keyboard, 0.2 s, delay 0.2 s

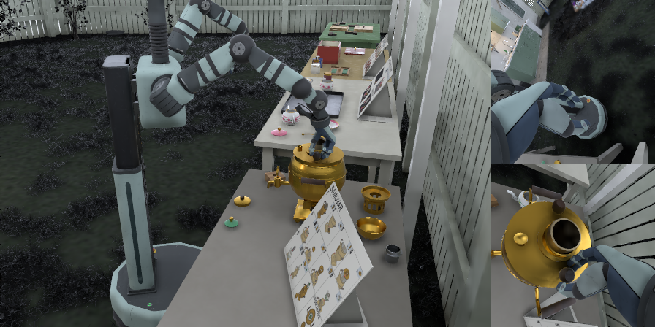R 246 636 1377, -34 93 -14, 86 36 37, 33, tips 13 16 104, 20 62 106, 5 62 105, -8 34 56. L -95 535 2100, 13 99 2, 97 -13 21, 35, tips 13 -15 104, 20 -63 105, 6 -63 106, -8 -33 55. Base. Camera 1611, 0 44 90, 100 0 0

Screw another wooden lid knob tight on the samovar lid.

R> a1 x12 thumb 0 1 0 index 0 -3 0 middle 0 -2 0 L> x1
